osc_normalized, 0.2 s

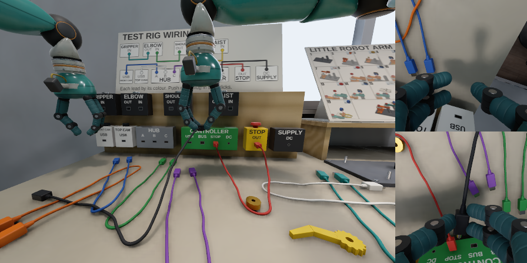R 498 -76 137, 11 -4 -99, 39 92 0, 10, tips 0 -13 145, 12 14 146, -12 12 146. L 607 242 115, 11 -1 -99, -4 100 -2, 21, tips 0 19 146, 12 -18 146, -12 -18 146. Base. Head -9 9. Camera 187 -15 170, 97 -16 -16, -16 -99 0

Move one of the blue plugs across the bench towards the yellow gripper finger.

[-0.086, -0.173, -0.017, 0.003, -0.005, -0.225, 1.00, 0.000, 0.000, 0.000, 0.000, 0.000, 0.000, 0.000, 0.000, 0.000, 0.040, -0.293, -0.032, 0.007, -0.002, 0.061, 0.68, 0.000, 0.000, 0.000, 0.000, 0.000, 0.000, 0.000, 0.000, 0.000, 0.000, 0.000, 0.000, 0.000, 0.000]
